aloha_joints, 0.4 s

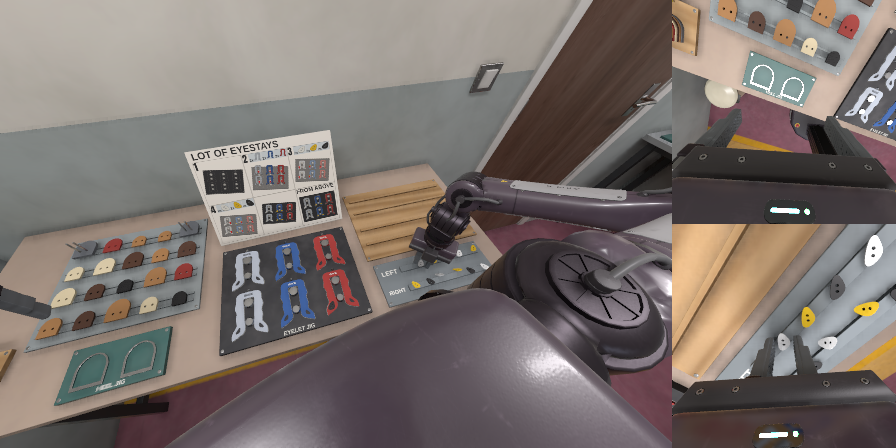R joints 89 106 -117 123 -66 -15 -16, 253 -429 23, 0 0 -100, -86 -50 0, 24. L joints -22 131 22 107 -71 34 129, 445 361 274, 0 0 -100, 0 -100 0, 110. Torso joints 799. Base. Head -31 53. Camera 117 -40 634, 52 -32 -80, -52 -85 0
[-0.392, 2.286, 0.384, 1.871, -1.243, 0.585, 2.251, 1.00, 1.547, 1.845, -2.036, 2.144, -1.151, -0.254, -0.283, 0.22, 0.799, 0.000, 0.000, 0.000, -0.548, 0.920]

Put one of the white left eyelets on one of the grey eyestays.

[-0.392, 2.286, 0.384, 1.871, -1.243, 0.585, 2.251, 1.00, 1.542, 1.836, -2.044, 2.138, -1.137, -0.256, -0.284, 0.19, 0.799, 0.000, 0.000, 0.000, -0.548, 0.920]
